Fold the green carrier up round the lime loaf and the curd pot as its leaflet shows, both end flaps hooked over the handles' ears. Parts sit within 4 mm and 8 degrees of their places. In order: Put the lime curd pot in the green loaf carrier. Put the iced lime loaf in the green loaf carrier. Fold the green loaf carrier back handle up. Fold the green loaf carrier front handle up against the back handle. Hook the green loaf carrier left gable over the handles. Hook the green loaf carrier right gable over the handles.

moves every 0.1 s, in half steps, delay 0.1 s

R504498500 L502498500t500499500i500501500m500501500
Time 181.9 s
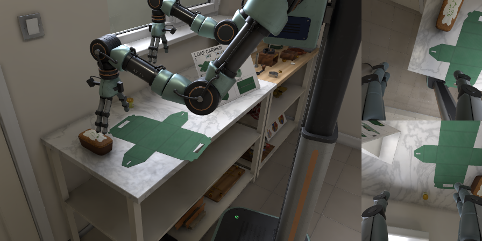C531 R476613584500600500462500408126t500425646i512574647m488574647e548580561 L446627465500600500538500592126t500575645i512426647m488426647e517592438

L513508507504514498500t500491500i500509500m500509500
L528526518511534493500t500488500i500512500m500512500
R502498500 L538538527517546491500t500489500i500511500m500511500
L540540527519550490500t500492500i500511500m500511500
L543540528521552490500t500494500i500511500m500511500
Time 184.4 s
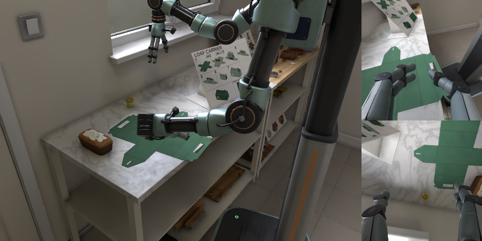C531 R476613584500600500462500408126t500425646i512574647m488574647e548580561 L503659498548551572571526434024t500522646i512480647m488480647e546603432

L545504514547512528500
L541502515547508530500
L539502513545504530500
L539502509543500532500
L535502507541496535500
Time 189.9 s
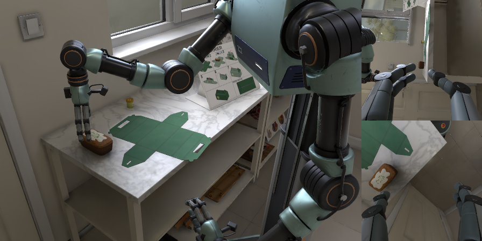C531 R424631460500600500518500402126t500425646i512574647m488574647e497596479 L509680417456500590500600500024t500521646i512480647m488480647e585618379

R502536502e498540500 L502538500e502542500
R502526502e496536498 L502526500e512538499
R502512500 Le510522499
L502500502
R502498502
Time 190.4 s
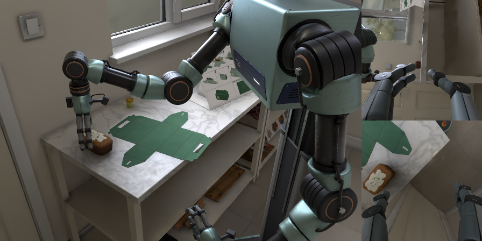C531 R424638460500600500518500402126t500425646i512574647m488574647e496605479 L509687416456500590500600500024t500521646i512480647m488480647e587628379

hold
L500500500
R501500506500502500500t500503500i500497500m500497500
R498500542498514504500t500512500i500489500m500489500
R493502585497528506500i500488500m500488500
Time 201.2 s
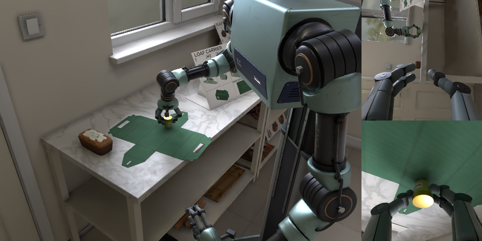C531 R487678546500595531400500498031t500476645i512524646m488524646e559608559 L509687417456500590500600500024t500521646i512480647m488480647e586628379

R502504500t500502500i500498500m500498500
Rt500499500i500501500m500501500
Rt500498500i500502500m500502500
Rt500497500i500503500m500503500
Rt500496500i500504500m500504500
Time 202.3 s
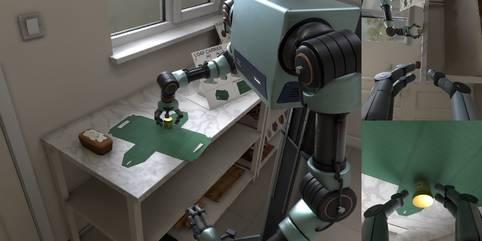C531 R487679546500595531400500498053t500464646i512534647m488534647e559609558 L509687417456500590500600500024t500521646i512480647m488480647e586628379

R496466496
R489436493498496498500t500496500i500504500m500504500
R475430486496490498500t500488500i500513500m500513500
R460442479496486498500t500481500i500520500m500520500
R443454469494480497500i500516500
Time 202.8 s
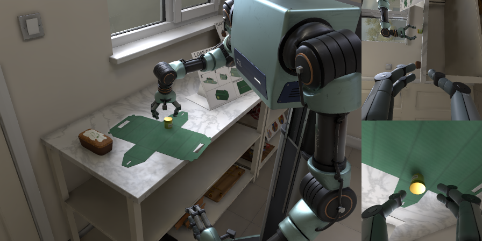C531 R483667544499596529400501493068t500457646i512542647m488542647e554604564 L509687417456500590500600500024t500521646i512480647m488480647e586628379

R429466462492476495500
R418476457492472495500
R414484455492470495500
R412490455490468495500
R412492455490468497500
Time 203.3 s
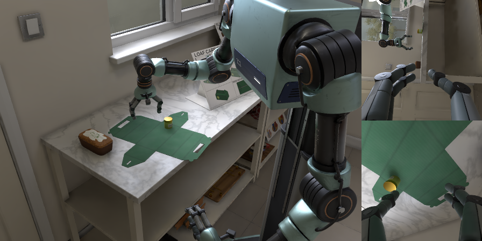C531 R464660535497598522404504471093t500445646i512554647m488555647e539616549 L509687417456500590500600500024t500521646i512480647m488480647e586628379

R412496455490468497500
R410500453490468497500
R410504453490468497500
R412508453490468497500
R412512453490468497500
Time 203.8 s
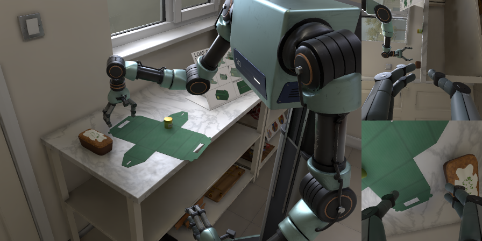C531 R436661521498600510419504441093t500444646i512555647m488555647e517619528 L509687417456500590500600500024t500521646i512480647m488480647e586628379

R414514457492468497500
R420516461492472497500
R435516467492478499500
R454512478494484501500
R473506486496490500500
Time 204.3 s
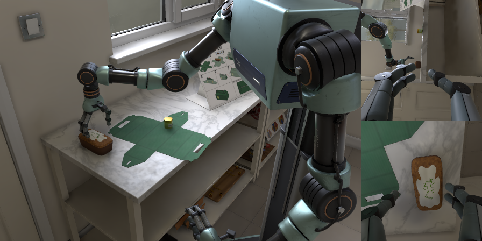C531 R415666510500600501437501423093t500444646i512555647m488555647e496609514 L509687416456500590500600500024t500521646i512480647m488480647e586628379

R490502495
R500498498500498502500
hold
hold
hold
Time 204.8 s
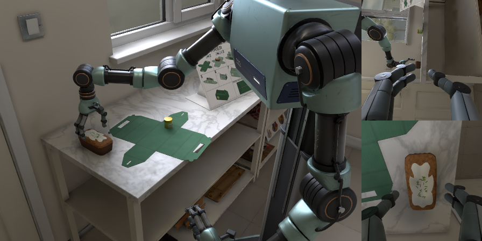C531 R412666509500600500440500420093t500444646i512555647m488555647e492606512 L509687417456500590500600500024t500521646i512480647m488480647e586628379

R504510498
R506522496
R506530496
R504532498t500506500i500496500m500496500
R504534500t500507500i500495500m500495500
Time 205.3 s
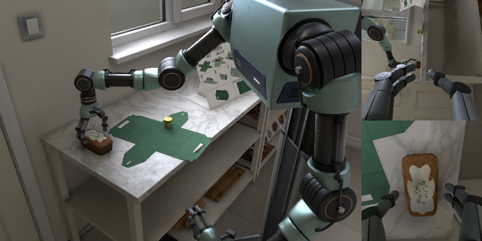C531 R413672508500600500440500420093t500445646i512555647m488555647e492606511 L509687417456500590500600500024t500521646i512480647m488480647e586628379

R502532500m500495500
R502516500t500502500i500495500m500495500
R502502500i500495500m500495500
Ri500495500m500495500
Rt500502500i500495500m500495500
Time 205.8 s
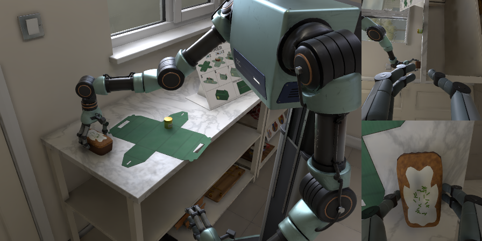C531 R413677508500600500440500420079t500451646i512547647m488547647e492606510 L509687417456500590500600500024t500521646i512480647m488480647e586628379

Rt500503500i500495500m500495500
Rt500504500i500495500m500495500
Ri500495500m500495500
Rt500503500i500499500m500501500
Rt500501500i500499500m500498500
Rt500505500i500496500m500496500
Rt500506500i500495500m500494500
Rt500506500i500493500m500493500
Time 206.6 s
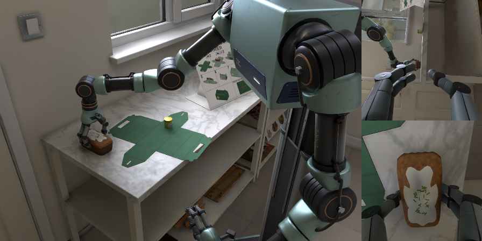C531 R413677508500600500440500420070t500455646i512541647m488542647e492606510 L509687417456500590500600500024t500521646i512480647m488480647e586628379

Rt500506499i500493499
Rm500493499
hold
Rt500506500
hold
R502496502
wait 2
Rt500507500i500494500m500493500
hold
R502488500
R502472500
R504456502500502500500
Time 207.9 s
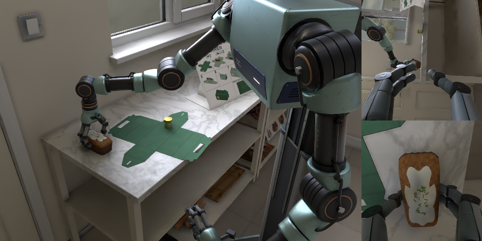C531 R413677508500600500440500420063t500458646i512538647m488538647e492606510 L509687417456500590500600500024t500521646i512480647m488480647e586628379

R512448503500506500500
R522448504500514500500
R535454507500522500500t500507499i500494499m500494499
R549468512500532500500
R564482517500540500500
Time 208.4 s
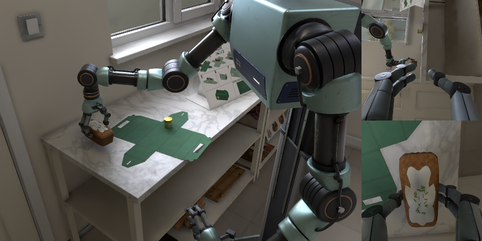C531 R417665509500600500432500427061t500459646i512537647m488537647e497610514 L509687417456500590500600500024t500521646i512480647m488480647e586628379

R572490520500546498500
R576494522500550498500
R578496521500552500500
R578496519500552500500
R580496521500552498500
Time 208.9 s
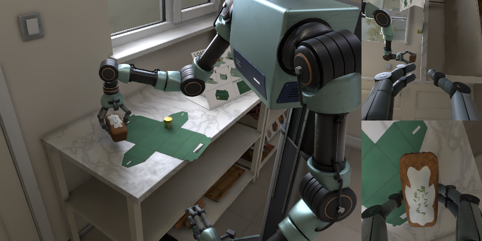C531 R436663514500600500407500462060t500459646i512536646m488537647e514619525 L509687417456500590500600500024t500521646i512480647m488480647e586628379

R580498521500552498500
R576498522500552500500
R578498521498552500500
R576496520498550500500
R574496520500550498500t500507499i500494499m500494499
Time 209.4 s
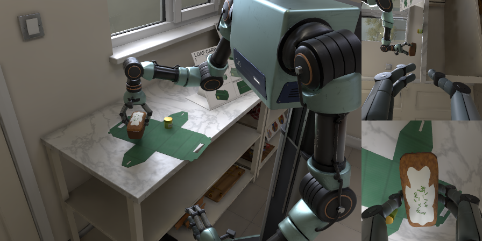C531 R457663520499600500401499510060t500459646i512536646m488536646e533619541 L509687417456500590500600500024t500521646i512480647m488480647e586628379

R566496517500544498500
R553496514500536500500
R539496509500526500500
R527496506500516498500
R514496503500508498500
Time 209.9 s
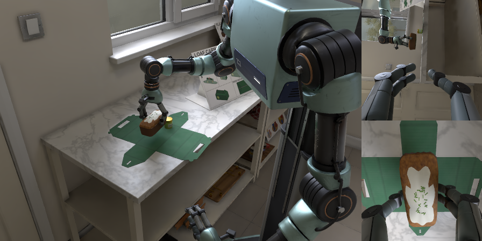C531 R472663524500600500411499545059t500460645i512535646m488536646e545611556 L509687417456500590500600500024t500521646i512480647m488480647e586628379

R506496499
hold
hold
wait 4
R502496498
hold
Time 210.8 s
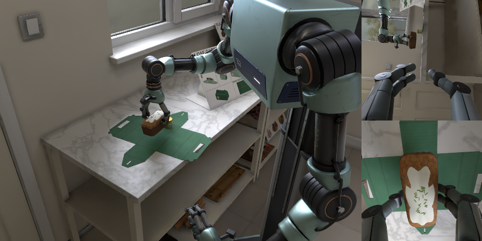C531 R474663525501600500412500548058t500460645i512535646m488536646e546609558 L509687417456500590500600500024t500521646i512480647m488480647e586628379

hold
R500506498
R500516498
R502528498
R502538500
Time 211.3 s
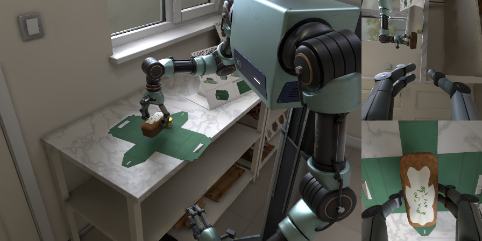C531 R474666525501600500413500548058t500460645i512535646m488536646e546611556 L509687417456500590500600500024t500521646i512480647m488480647e586628379

R502538500
R502532498
R502522498
R502514500t500505500i500496500m500496500
Rt500502500i500499500m500499500
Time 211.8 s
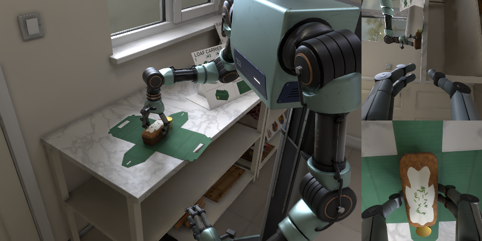C531 R474676524501600500412501548058t500460645i512535646m488536646e548616550 L509687417456500590500600500024t500521646i512480647m488480647e586628379

Rt500499500i500501500m500501500
Rt500498500i500502500m500502500
Rt500497500i500503500m500503500
Rt500496500i500504500m500504500
Rt500488500i500514500m500513500
Ri500515500m500514500
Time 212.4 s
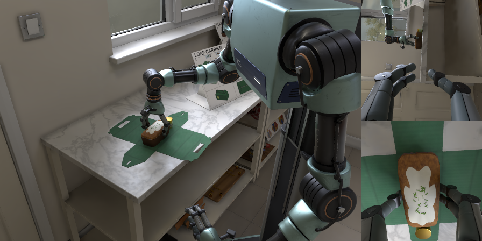C531 R474677525501600500412500548065t500456646i512538646m488539646e549616549 L509687417456500590500600500024t500521646i512480647m488480647e586628379

Rt500493500
hold
hold
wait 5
Rt500498500i500501500m500502500
Rt500493501i500506501m500507501
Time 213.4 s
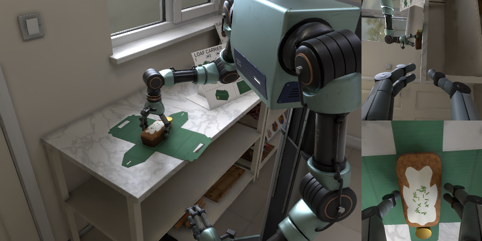C531 R474676525501600500412500548089t500446646i512553646m488553646e549616549 L509687417456500590500600500024t500521646i512480647m488480647e586628379

Rt500489501i500514501m500514501
Rt500482500i500514501m500514501
Rt500488499i500514499m500513499
Rt500493499m500508499
Rt500495499
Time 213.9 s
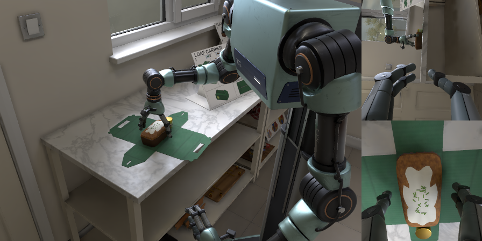C531 R474676525501600500412500548126t500428646i512571647m488571647e549616549 L509687417456500590500600500024t500521646i512480647m488480647e586628379

Rt500497500
Rt500499500
R500480500t500510500i500491500m500491500
R496448504t500512500i500488500m500488500
R485428513t500510499i500488500m500489500
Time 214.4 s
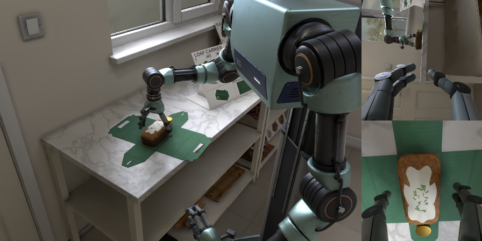C531 R473673525500600500412500548120t500431646i512568647m488568647e548616550 L509687417456500590500600500024t500521646i512480647m488480647e586628379

R472432524t500508499i500489499m500489499
R457446536t500507500i500489500m500489500
R442462547500500502500t500506500i500488500m500488500
R432482556t500506500i500487498m500488499
R429502560t500507500i500488494m500488495
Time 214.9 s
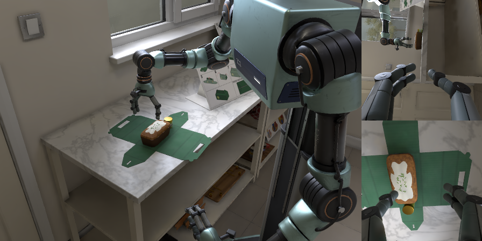C531 R462659534500600500412500548090t500443646i512550647m488550647e538606561 L509687417456500590500600500024t500521646i512480647m488480647e586628379

R425518563t500508500i500487488m500488490
R427532558500500502500t500509500i500488487m500487486
R430546554t500509496i500489490m500489489
R434558554502500504500t500509492i500490495m500490494
R444562547t500509489i500491499m500490498
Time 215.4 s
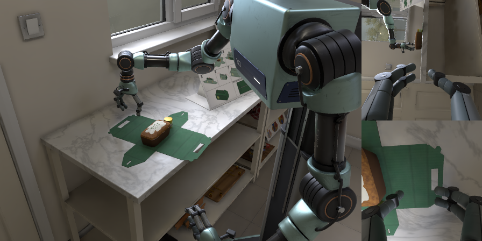C531 R442668550500600499413500549056t500456644i512529631m488530632e523608554 L509687417456500590500600500024t500521646i512480647m488480647e586628379

R453566540t500512487i500495499m500494499
R466560529t500510491i500496500m500495500
R477550518t500508495
R489538507t500506499m500498500
R498524502t500505500
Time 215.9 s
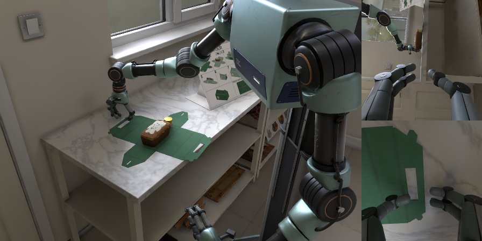C531 R432683559499600500413499549034t500471629i512522631m488522631e508607543 L509687417456500590500600500024t500521646i512480647m488480647e586628379

R502514500t500504500
R502506498t500505499i500498499m500498499
R502502498t500501500i500499500m500499500
Rt500502499i500498499m500498499
Rt500500501i500501500m500501500
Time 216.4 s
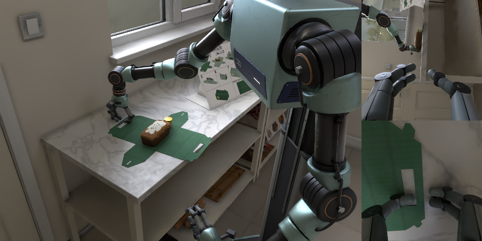C531 R431687559498600500413498548026t500478629i512520630m488520630e507607541 L509687417456500590500600500024t500521646i512480647m488480647e586628379

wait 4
Rt500504500i500496500m500496500
R502498500t500505500i500495500m500495500
Rt500505500
Rt500503500i500495500m500495500
Rt500503500i500495500m500495500
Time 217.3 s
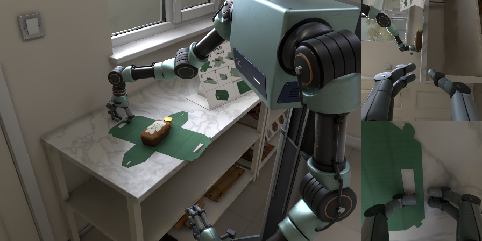C531 R431687559498600500413498548018t500482629i512517630m488517630e507607541 L509687417456500590500600500024t500521646i512480647m488480647e586628379

Rt500498500i500495500m500495500
Ri500495500m500495500
Ri500495500m500495500
Ri500495500m500495500
Rt500499500i500495500m500495500
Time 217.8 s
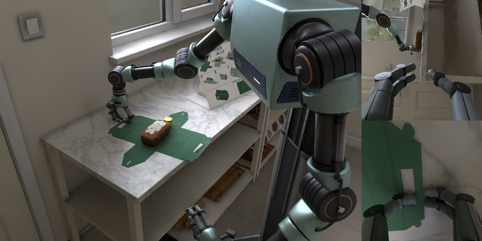C531 R431687559498600500413498548012t500482629i512511630m488511630e507607541 L509687417456500590500600500024t500521646i512480647m488480647e586628379

Rt500502500i500500499m500499500
Rt500506498i500498498m500498498
Rt500510496i500495496m500495496
Rt500514492i500490494m500490493
Rm500489493
Rt500515492i500488494m500487493
R502496500502500502500
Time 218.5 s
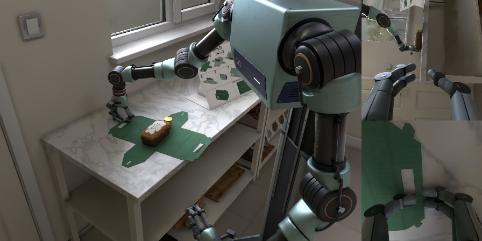C531 R431687559498600500412498548009t500483630i512509631m488509631e507607541 L509687417456500590500600500024t500521646i512480647m488480647e586628379

R504488500507502509500i500488493
R506478497510502519500m500487492
R508470497512500523500
R508468497514500525500
R510468495514500525500
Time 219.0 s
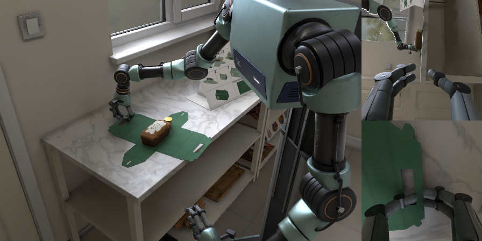C531 R431682559485598509414483548008t500483630i512509631m488509632e516611545 L509687417456500590500600500024t500521646i512480647m488480647e586628379

R511466493514500527500
R513464493514500529500
R515462491517500531500
R519460490517500531500
R521458488517500533500
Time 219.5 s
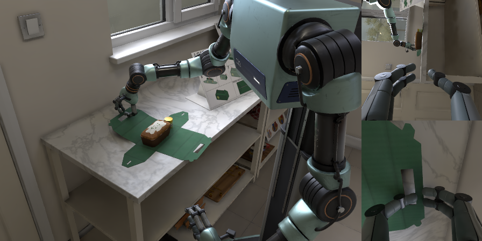C531 R434673558459589523423454543008t500483631i512509631m488509632e534611554 L509687417456500590500600500024t500521646i512480647m488480647e586628379

R523460488517500533500
R525460486519500533500
R527460484519500533500
R531460483517500533500
R531464483517502531500
